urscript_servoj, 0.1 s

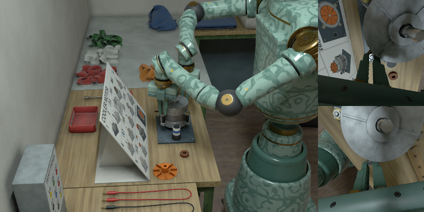R joints 89 17 -99 98 110 -95 39, 436 -30 115, -1 1 -100, 95 -32 -1, 9. L joints 62 10 -52 77 96 -133 -12, 537 78 115, 1 -1 -100, -94 33 -1, 9. Torso joints 329. Base. Camera 633 1358 946, -5 -84 -53, -100 7 -1
servoj([1.5549, 0.3037, -1.7292, 1.7033, 1.9185, -1.6569, 0.6804]) # right
rq_move(233) # right
servoj([1.0818, 0.1801, -0.9106, 1.3363, 1.6841, -2.3266, -0.2087]) # left
rq_move(233) # left
set_torso([0.329])
set_base([0.000, 0.000, 0.0000])

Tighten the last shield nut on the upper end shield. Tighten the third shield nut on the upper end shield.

servoj([1.5827, 0.2981, -1.7652, 1.7052, 1.9195, -1.6122, 0.9835]) # right
rq_move(238) # right
servoj([1.0765, 0.1739, -0.8979, 1.3340, 1.6705, -2.3265, -0.5217]) # left
rq_move(239) # left
set_base([0.000, 0.000, 0.0004])
